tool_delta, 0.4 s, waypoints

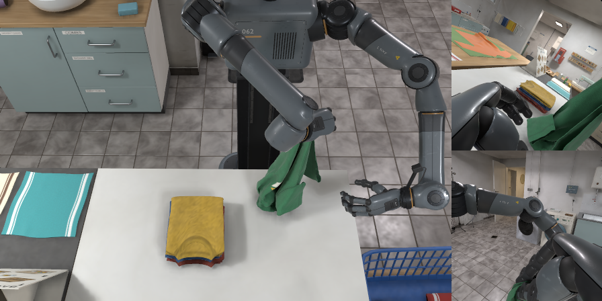R 214 899 777, 3 81 58, 97 -17 18, 0, tips 15 37 124, 24 50 125, 6 50 125, -13 48 121. L 345 1113 688, -64 39 66, 72 1 70, 51, tips 17 -13 123, 27 -80 125, 6 -81 125, -16 -81 121. Base. Camera 1284, -2 80 60, 100 3 0

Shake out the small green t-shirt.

R500500500500500500501t507540478i498476487m500487493r500501500 L499496549501504499501t500501500i500500500m500500500r500500500 B500500500
